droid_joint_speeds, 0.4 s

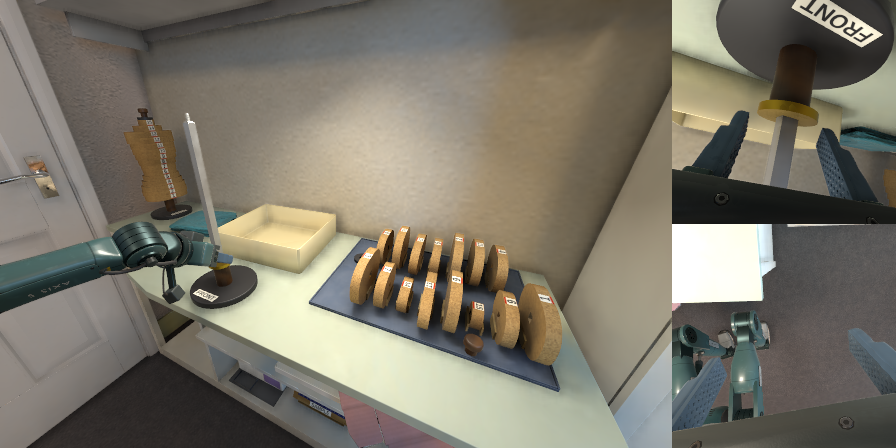R joints 0 106 30 120 -60 106 -141, 300 -358 222, 0 0 -100, 0 -100 0, 110. L joints 76 82 -77 108 -125 47 44, 554 440 105, 79 7 -61, -9 100 0, 62. Torso joints 249. Base. Head 14 24. Camera 119 22 431, 89 22 -41, 24 -97 0

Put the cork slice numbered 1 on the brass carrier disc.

[0.00, 0.00, 0.00, 0.00, 0.00, 0.00, 0.00, 0.00, 0.09, 0.15, 0.11, 0.41, 0.18, 0.19, -0.43, 0.67, 0.000, 0.000, 0.000, 0.000, 0.00, 0.00]
